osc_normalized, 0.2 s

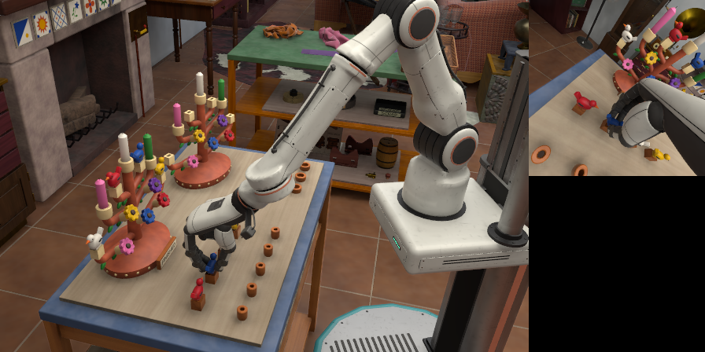R 630 86 66, -3 -8 -100, 92 -40 0, 13, tips 21 49 176, 33 83 178, 9 83 178, -14 57 87, -30 57 78. Base. Camera 668 1028 879, -14 -84 -52, -99 15 3

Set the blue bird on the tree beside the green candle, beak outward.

[0.000, -0.004, 0.012, 0.000, 0.000, 0.000, 1.00, 0.000, 0.000, 0.000, 0.000, 0.000, 0.000, 0.000, 0.000, 0.000, 0.001, 0.006, -0.016, -0.006, 0.005, -0.013, 0.000, 0.000, 0.000]
